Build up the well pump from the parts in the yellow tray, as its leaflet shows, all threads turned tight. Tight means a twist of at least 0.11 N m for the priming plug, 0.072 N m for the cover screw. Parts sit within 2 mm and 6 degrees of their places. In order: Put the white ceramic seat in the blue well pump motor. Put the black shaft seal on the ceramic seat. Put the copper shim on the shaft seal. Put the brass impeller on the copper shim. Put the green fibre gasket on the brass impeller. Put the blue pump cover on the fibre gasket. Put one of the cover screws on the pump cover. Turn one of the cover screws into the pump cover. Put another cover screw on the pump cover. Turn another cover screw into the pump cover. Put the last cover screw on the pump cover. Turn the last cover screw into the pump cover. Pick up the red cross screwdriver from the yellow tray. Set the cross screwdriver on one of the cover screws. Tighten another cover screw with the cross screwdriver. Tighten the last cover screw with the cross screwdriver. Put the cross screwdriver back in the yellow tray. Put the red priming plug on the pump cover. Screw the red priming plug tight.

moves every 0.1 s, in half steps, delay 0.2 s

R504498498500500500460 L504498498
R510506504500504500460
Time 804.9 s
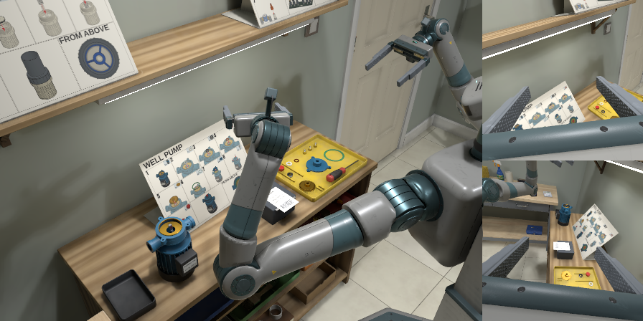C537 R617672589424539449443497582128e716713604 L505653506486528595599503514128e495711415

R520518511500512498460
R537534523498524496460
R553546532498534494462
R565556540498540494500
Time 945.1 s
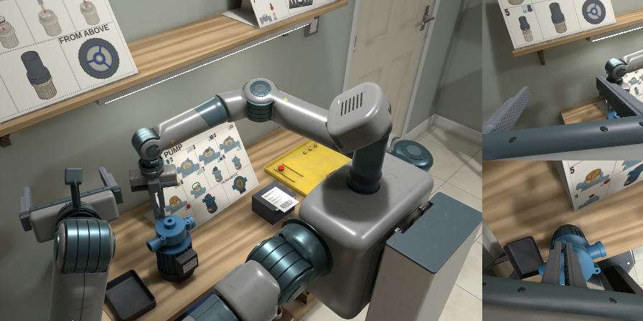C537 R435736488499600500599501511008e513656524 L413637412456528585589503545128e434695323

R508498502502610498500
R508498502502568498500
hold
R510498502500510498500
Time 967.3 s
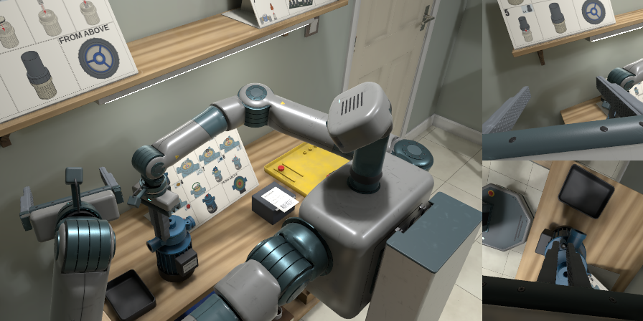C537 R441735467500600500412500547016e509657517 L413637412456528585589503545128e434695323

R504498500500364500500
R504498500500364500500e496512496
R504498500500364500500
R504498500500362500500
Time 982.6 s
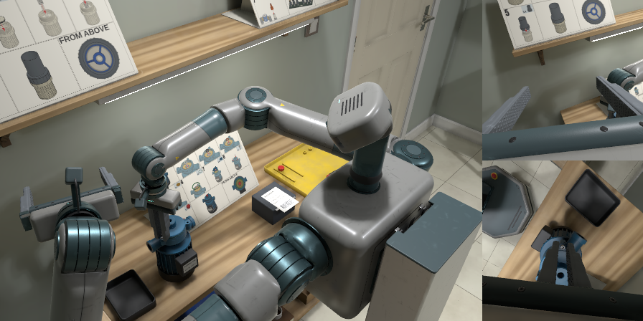C537 R440736467499600500403499526015e509659517 L413637412456528585589503545128e434695323

R504498500500362500500e494512494
R502498500500364500500
R504498500500364500500
R504498500500362500500
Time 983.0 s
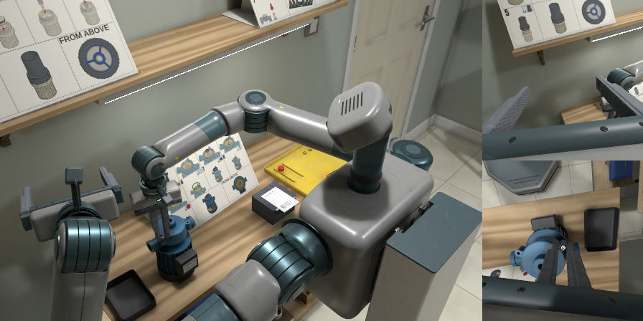C537 R440736467500600500415500448015e509662518 L413637412456528585589503545128e434695323

R504498500500362500500
R504500500500362500500
R502500500500372500500
R502500500500412500500
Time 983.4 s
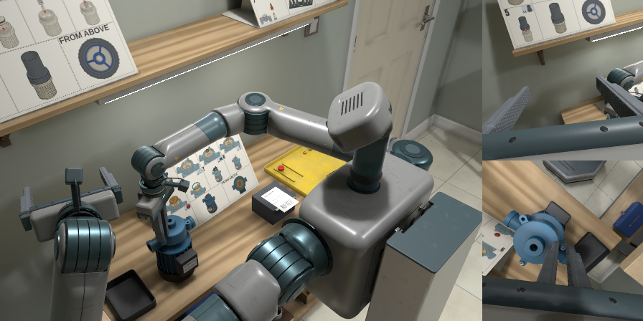C537 R441736467500600499479499402015e509664518 L413637412456528585589503545128e434695323

R504500500500454500500
hold
hold
hold
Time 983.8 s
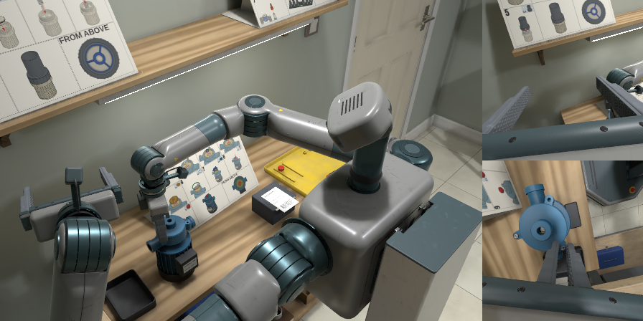C537 R440736467501600499535499406015e509666518 L413637412456528585589503545128e434695323

R502498500500500500485
hold
hold
hold
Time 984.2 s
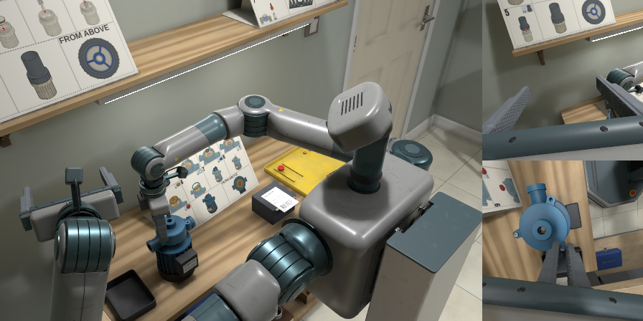C537 R441736467501600499537499407008e509666518 L413637412456528585589503545128e434695323

hold
R502498500500528502500
R502498500500572502500
R502498500500610502500
R502498500500630500500
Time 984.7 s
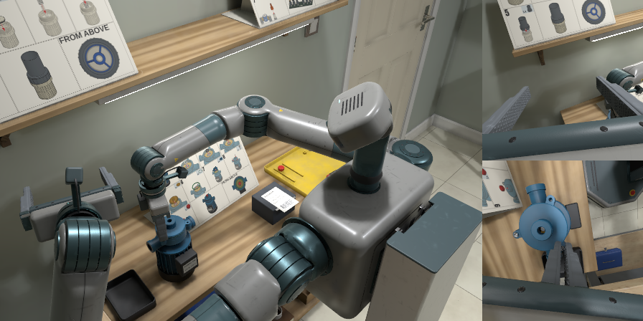C537 R441736467501600500534499406008e508666518 L413637412456528585589503545128e434695323

R502498500500636500500
R502498500500638500500
R502498502500638500500
R502498502502638500500
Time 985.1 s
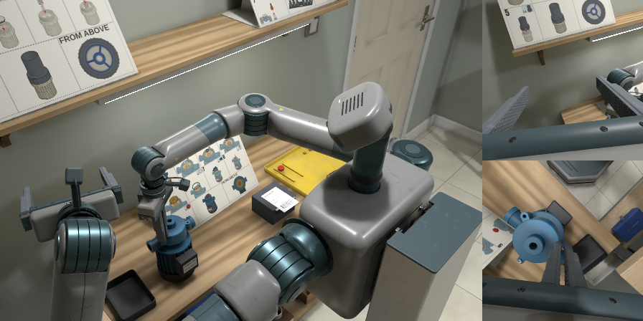C537 R441736466500600499466499406008e509665518 L413637412456528585589503545128e434695323

R502498502502638500500e500482492
R504498502502638500500
R504498502500638502500
R504498502502638502500
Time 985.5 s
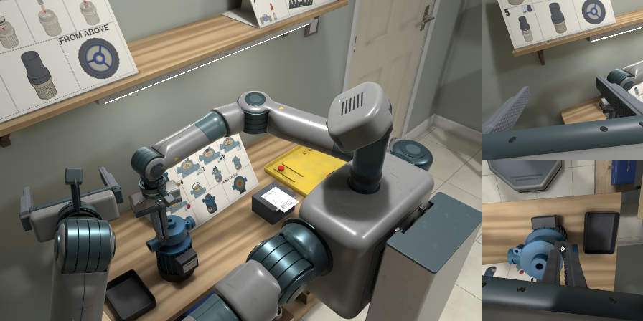C537 R440736466500600499409500460008e509662518 L413637412456528585589503545128e434695323

R504498504500638500500
R504498504500638500500
R506498502500638500500
R506498502502638500500e497474484
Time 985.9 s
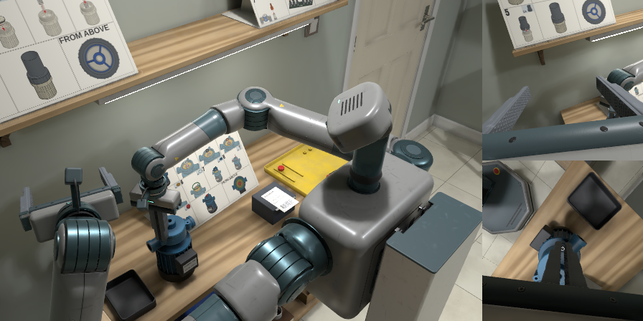C537 R440736466500600499408500538008e509659517 L413637412456528585589503545128e434695323

R506498502502638500500
R506498502502638498500
R506498502500638498500
R506498502500638498500
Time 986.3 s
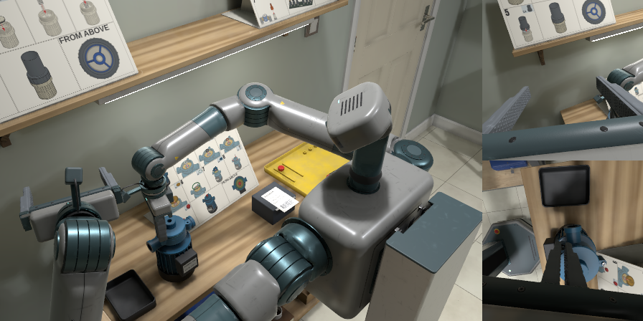C537 R440736466499600500464500593008e509655516 L413637412456528585589503545128e434695323

R506498502500638500500
R506498500502638500500
R506498500502638500500
R506498500500638500500
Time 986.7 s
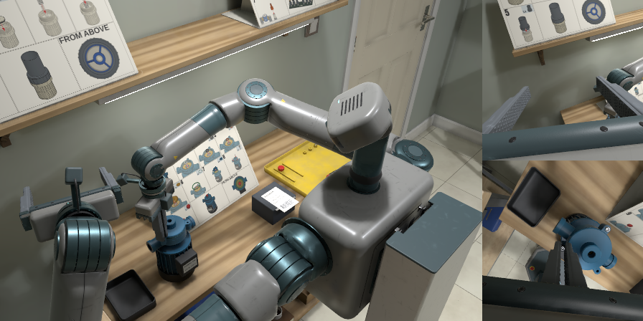C537 R440736467500600500543500590008e509651514 L413637412456528585589503545128e434695323

R506496500500636500500
R506496500500636500500
R506496498500638498500e497468470
R506496498500638500500
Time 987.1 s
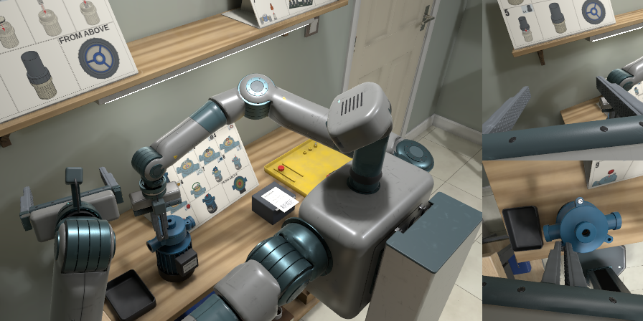C537 R440736467500600500595500531008e510646512 L413637412456528585589503545128e434695323

R504496498500610500500
R504496498500566500500
hold
hold
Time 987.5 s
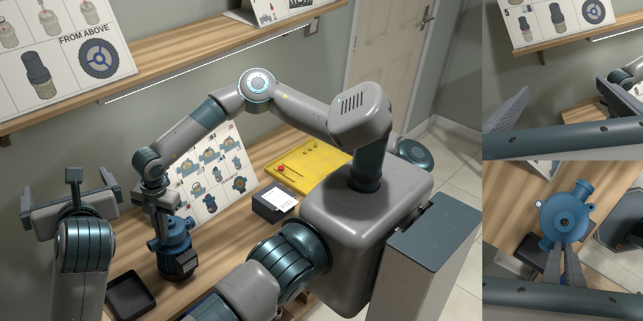C537 R440736467500600500590500455008e510640508 L413637412456528585589503545128e434695323

hold
hold
hold
R504496498500500500510
R504496498500500500508
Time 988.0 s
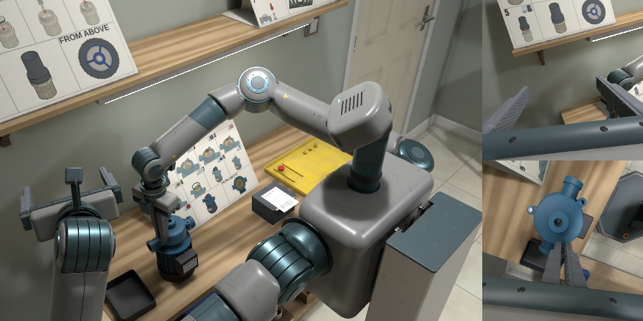C537 R440736467500600500583500445008e510639507 L413637413456528585589503545128e434695323

R504498500500490500500
R504498502500456500500
R502496502500418500500
R502496502500392500500
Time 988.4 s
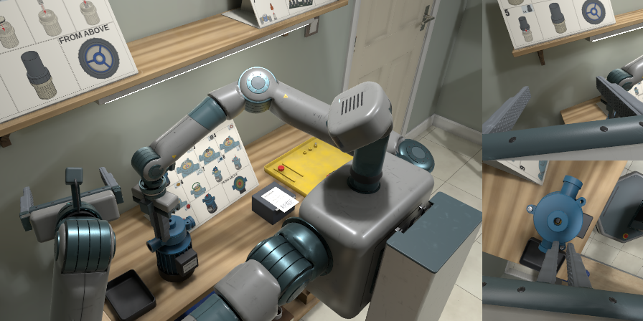C537 R441736466500600500584500446016e510639507 L413637412456528585589503545128e434695323

R502496502500380500500
R504498500500378500500
R504496500500376500500
R504498500500376500500
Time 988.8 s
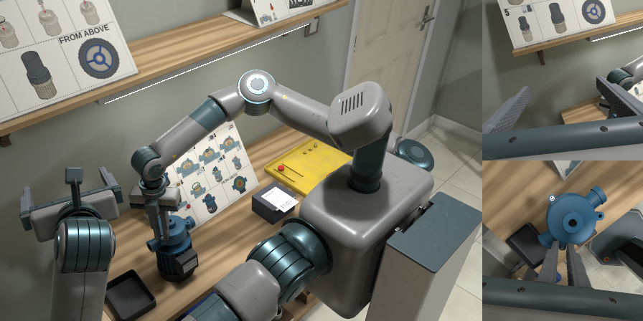C537 R440736467500600500600500498016e510643510 L413637412456528585589503545128e434695323

R502498500500376500500
R504498500500378500500
R502498500500378500500
R504498500500378500500
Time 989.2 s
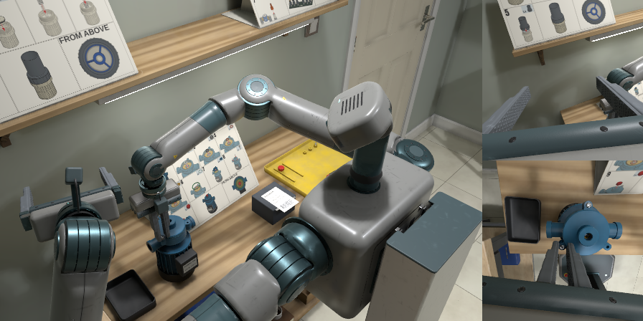C537 R440736466500600500576499565016e509648513 L413637412456528585589503545128e434695323

R504498500500376500500
R504498502500376500500
R502500500500376500500
R502500500500378500500
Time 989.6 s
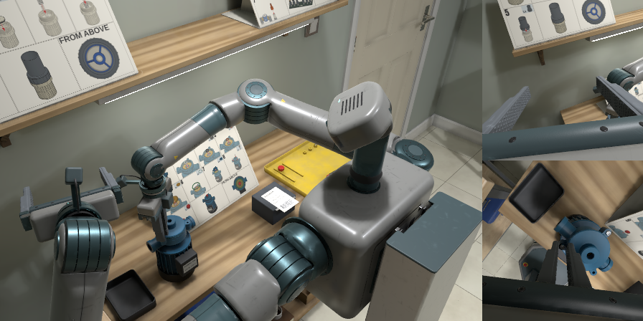C537 R440736467500600501514499599016e509653515 L413637412456528585589503545128e434695323

R502502500500386500500
R504500500500422500500
R504500500500458500500
hold
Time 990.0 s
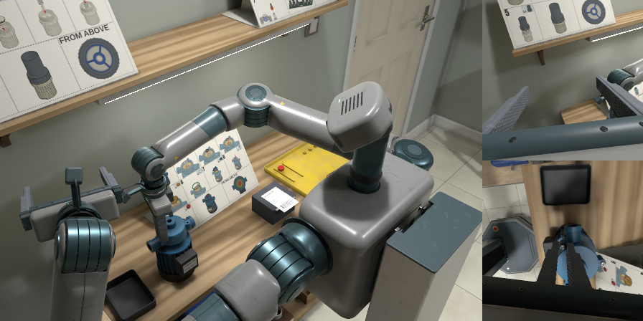C537 R440736467500600500446500584016e509656516 L413637412456528585589503545128e434695323

hold
hold
R504498500500502500485
hold
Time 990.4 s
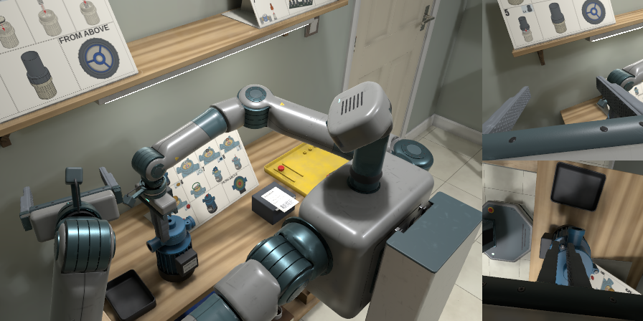C537 R440736467500600500431500573016e509657517 L413637412456528585589503545128e434695323

hold
hold
hold
R504496500500524500500
R504496500500564500500
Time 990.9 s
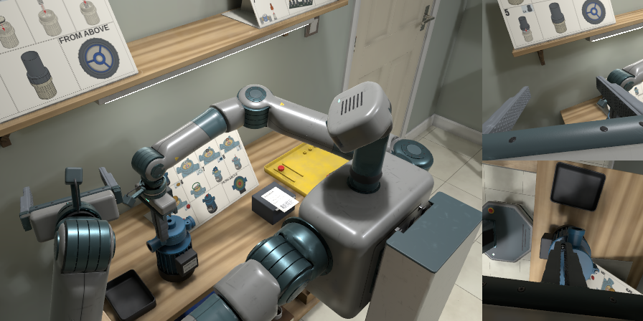C537 R440736467500600500432500573008e509657517 L413637412456528585589503545128e434695323

R504496500500598500500
R504496500500616500500
R504496500500622502500e498478486
R502496500500624502500
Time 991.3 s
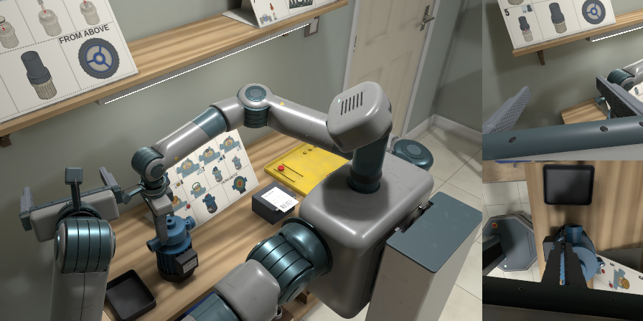C537 R440736467500600500456500590008e509656516 L413637412456528585589503545128e434695323

R502496500500624502500
R502496502500624500500
R504496502500624500500
R504496502500624500500
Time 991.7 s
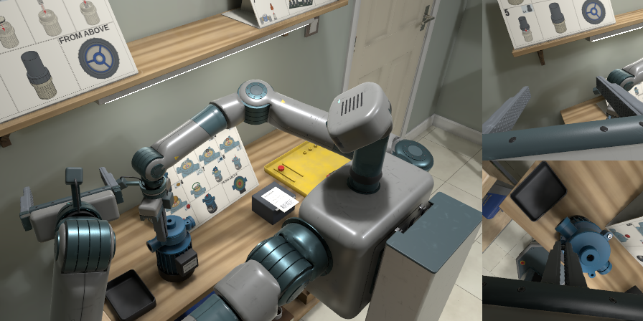C537 R440736466500600500526500597008e509652515 L413637412456528585589503545128e434695323

R504496502502624500500
R504496502502624500500
R504496502502624500500
R504496502502624500500
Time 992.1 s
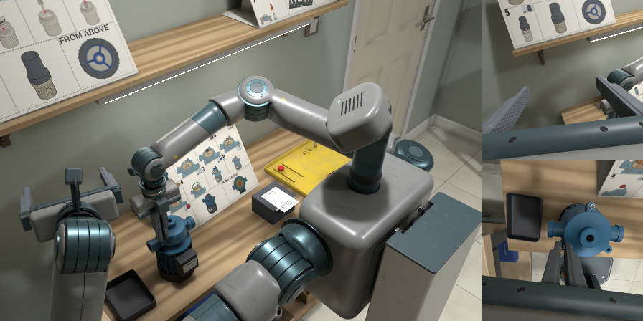C537 R440736466500600500584500555008e510649513 L413637412456528585589503545128e434695323

R504496502502624500500
R504496502500624500500e497468470
R506496502500600500500
R504496500500560500500
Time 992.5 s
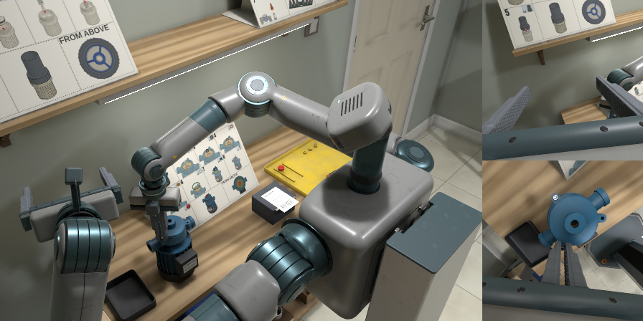C537 R440736466500600500599500485008e510644510 L413637412456528585589503545128e434695323

hold
hold
hold
hold
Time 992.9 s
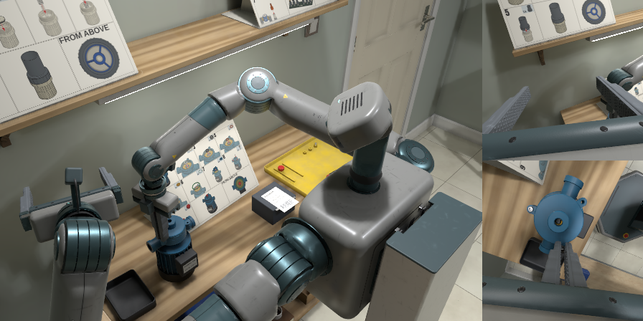C537 R440736467500600500583500445008e510640508 L413637412456528585589503545128e434695323

hold
R504496500500500500510
R504496500500500500508
R504496500
R504498500
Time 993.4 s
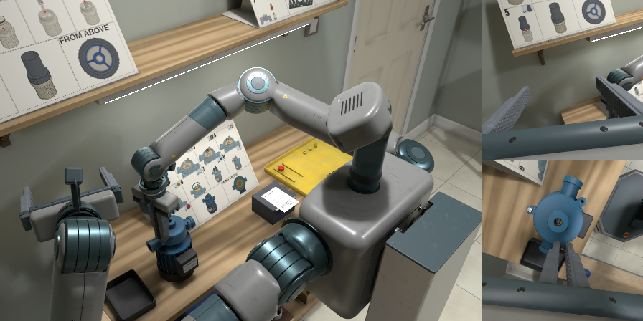C537 R440736467500600500583500444018e510640507 L413637412456528585589503545128e434695323

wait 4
R504480500
R508464504
R523454525500504500500
R544460553500510500500
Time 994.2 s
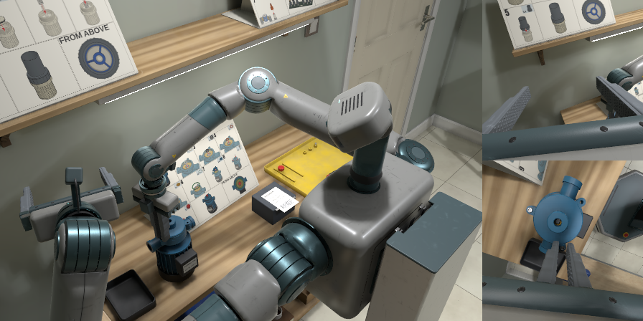C537 R441736467500600500583500444016e510639507 L413637412456528585589503545128e434695323

R565472582500516500500
R579484600500518500505
R587492609500520500500
R590494611500520500500
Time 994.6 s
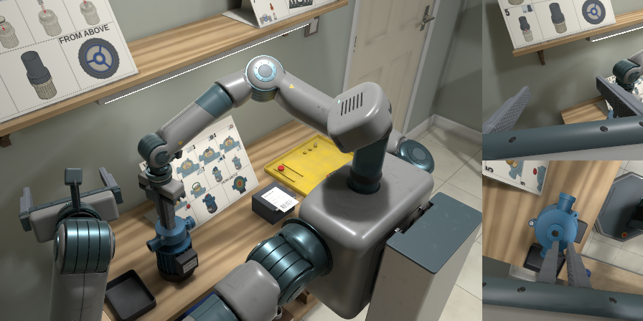C537 R446729474500600500580500440016e516633514 L413637412456528585589503545128e434695323

R590494611500520498500
R589494609500520498500
R590496611500520498500
R592494611500520500500
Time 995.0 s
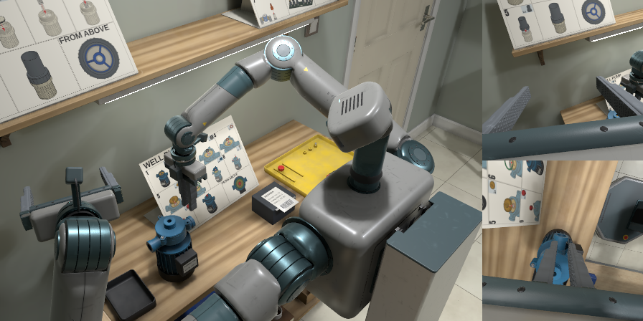C537 R460728493500600500573500431021e530626530 L413637413456528585589503545128e434695323

R589496607500520500500
R583496599500518498500
R567496582500514498500
R550496560502510498500
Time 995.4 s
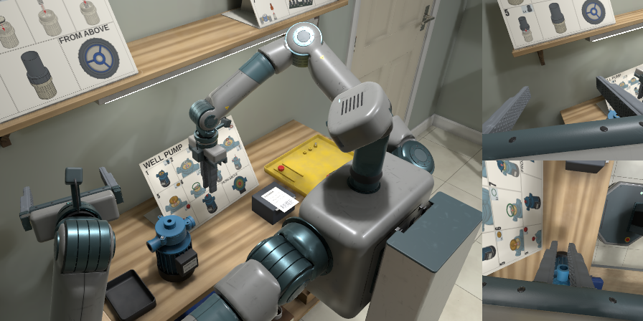C537 R475728512500600500564500423021e545623543 L413637412456528585589503545128e434695323

R531498535
hold
R506498504500502500500
hold
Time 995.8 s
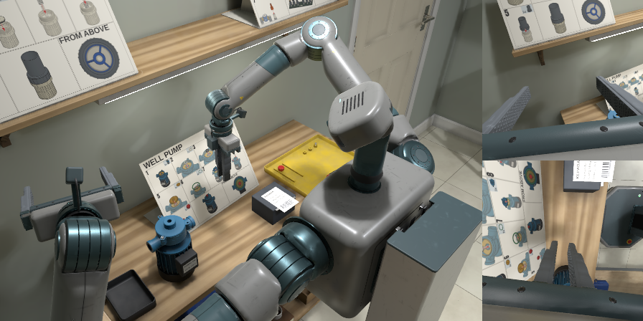C537 R484727524500600500559500419021e555622550 L413637413456528585589503545128e434696324

hold
hold
B500496500
B501486500
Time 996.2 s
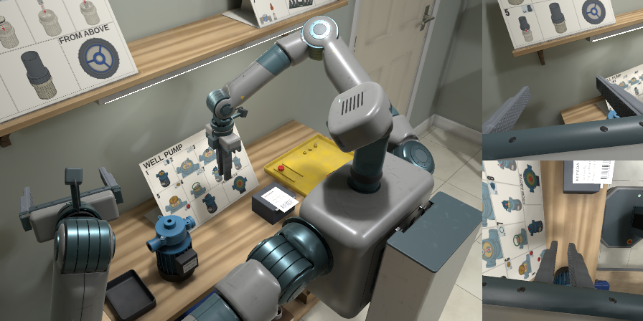C537 R484727524500600500558500418021e556622550 L413637412456528585589503545128e434696323

B503471500
B504457500
B504448500
B505443500
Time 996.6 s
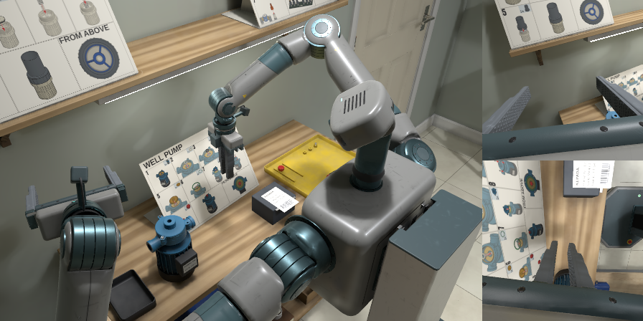C537 R487727527501600500558500418021e560622555 L416638415456528585589502545128e438695328

B505444500
B504449500
B503459500
B503471500
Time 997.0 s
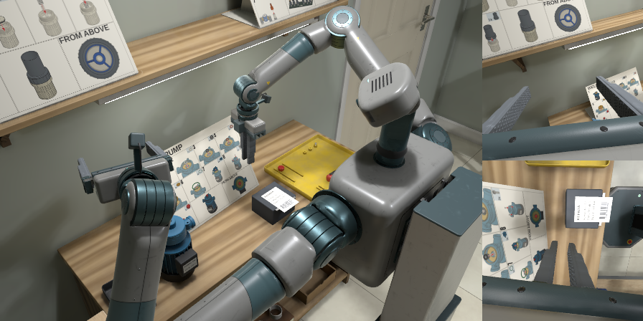C537 R505727547500600499558500418021e577622573 L435637436456528585589504545128e454695346

B501486500
hold
hold
hold
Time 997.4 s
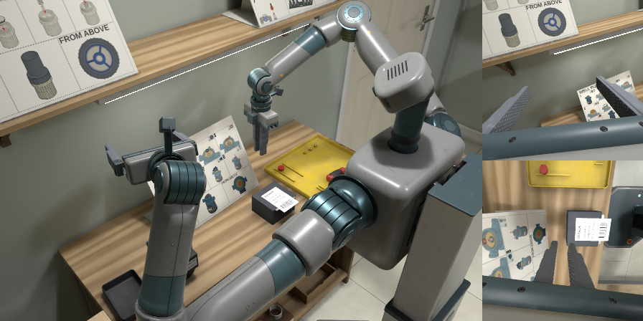C537 R514727557500600499558499418021e585622582 L444637446456528585589504545128e463696356

R504498502
hold
hold
hold
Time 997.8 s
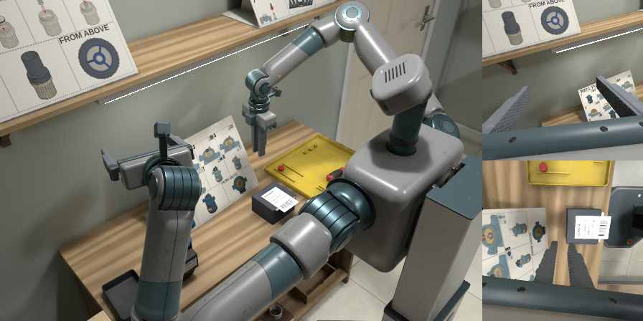C537 R513727556501600500558500419021e585622582 L442637444456528585589503545128e463696356

hold
hold
hold
hold
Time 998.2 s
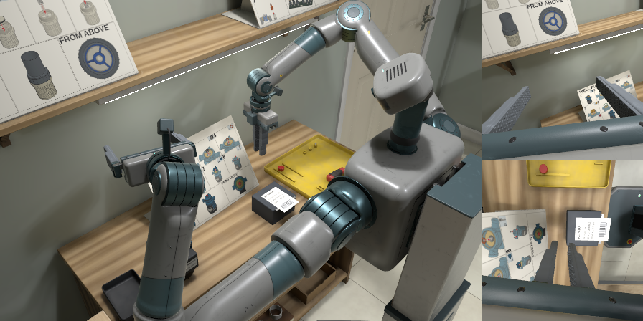C537 R513727557500600500558500418021e585622582 L443637445456528585589503545128e463696356

hold
R517506517
R531516535500498500500
R550530560500486500500
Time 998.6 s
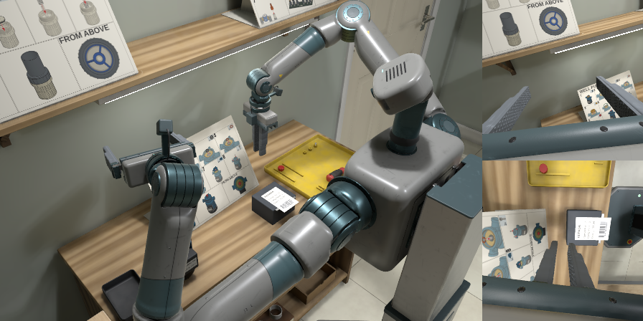C537 R513727556500600500558500418021e585622582 L443637445456528585589503545128e463696356

R564538578500470500500
R575544592500452500500
R577546598500442500500
R579548598500434500500
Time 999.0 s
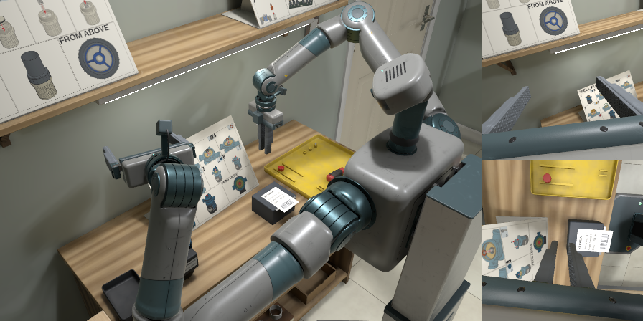C537 R520731565500600500564500423021e592625588 L443637445456528585589503545128e463696356

R579548598500428500500e594578561
R579548598500424500500e596582555
R579548600500420500500e593576545
R579550600502418500500e587562533
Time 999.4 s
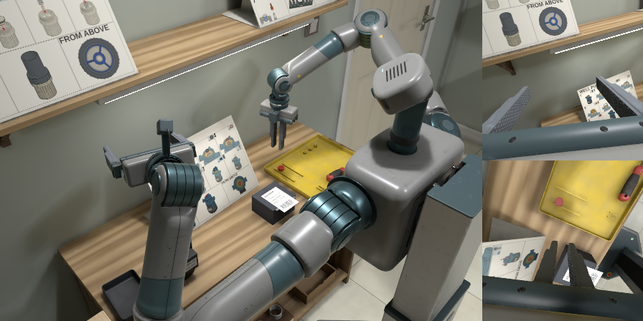C537 R532740582500600499587499451021e607635599 L443637445456528585589503545128e463696356

R579548600502416502500e583554525
R579548598502416500500e581556521
R579548600500416500500e583570519
R581550598500416500500e579574516
